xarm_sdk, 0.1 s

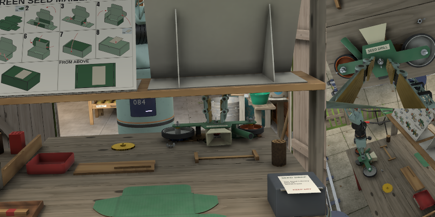R 570 314 939, 0 0 -100, -35 -94 0, 41. Camera 2398 171 1363, -98 -3 -21, -2 100 -5
arm.set_servo_cartesian([569.8, 314.4, 938.5, 179.9, -0.2, -20.6])
arm.set_gripper_position(198)

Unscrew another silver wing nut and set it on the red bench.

arm.set_servo_cartesian([569.9, 314.6, 938.4, 180.3, 0.1, -40.2])
